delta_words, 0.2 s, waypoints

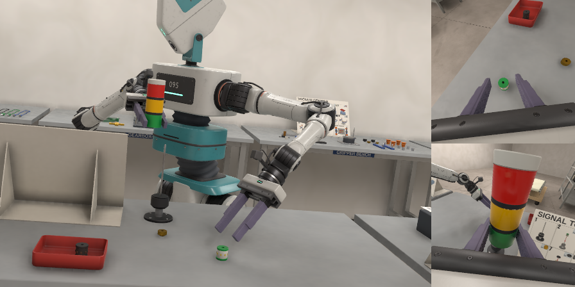R -169 233 1697, 37 34 -86, -92 0 -40, 54. L 82 442 1333, -55 71 -44, -62 0 78, 60. Base. Camera 514, 2 16 99, 99 -11 0

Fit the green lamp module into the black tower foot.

R right 0 tipaway 0 close 10 L right 12 down 3 away 4 tipaway 0 B500500500
